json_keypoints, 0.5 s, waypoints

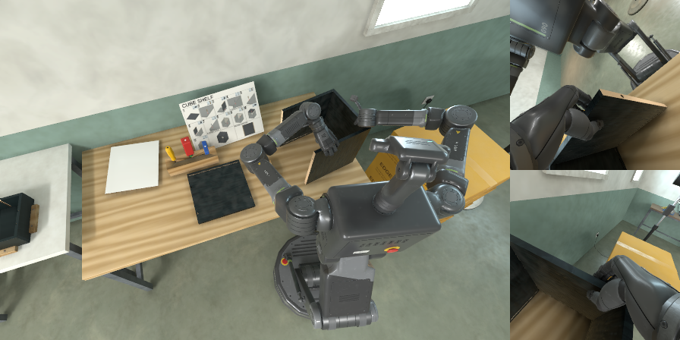R 538 -182 1025, 34 16 -93, 45 -89 1, 8, tips 15 34 123, 20 58 125, 4 57 124, -12 56 121, -28 55 109. L 389 12 1022, 12 -36 -93, 95 30 0, 8, tips 16 -35 124, 21 -59 125, 6 -58 125, -12 -57 122, -28 -56 109. Base. Camera -278 386 2033, 51 -4 -86, -10 -100 -2
{"right": {"points": [497.6, -201.1, 1136.5, 531.6, -169.2, 1025.0, 544.4, -194.5, 1025.3], "thumb": [15.4, 34.5, 123.4], "index": [19.8, 58.2, 125.1], "middle": [3.6, 57.5, 124.3], "ring": [-11.9, 56.4, 121.3], "little": [-28.3, 54.6, 108.7]}, "left": {"points": [375.0, 54.5, 1133.0, 402.6, 16.2, 1021.8, 375.7, 7.5, 1021.7], "thumb": [16.0, -35.1, 123.8], "index": [20.8, -58.7, 124.8], "middle": [5.7, -58.1, 125.4], "ring": [-12.3, -57.3, 121.6], "little": [-27.6, -56.4, 109.0]}, "base": [0.0, 0.0, 0.000]}

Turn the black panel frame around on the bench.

{"right": {"points": [549.6, -211.6, 1138.8, 576.1, -173.7, 1027.7, 589.9, -188.2, 1027.8], "thumb": [22.2, 76.7, 98.0], "index": [19.8, 32.7, 112.1], "middle": [4.9, 46.0, 118.6], "ring": [-12.0, 50.3, 118.4], "little": [-27.6, 53.0, 108.1]}, "left": {"points": [358.2, -3.9, 1135.2, 392.0, -34.4, 1023.8, 375.6, -45.9, 1023.7], "thumb": [21.5, -78.8, 97.2], "index": [19.6, -35.0, 113.7], "middle": [5.2, -43.3, 118.3], "ring": [-11.6, -50.6, 118.8], "little": [-27.1, -53.6, 108.1]}, "base": [-0.1, 0.0, -0.001]}
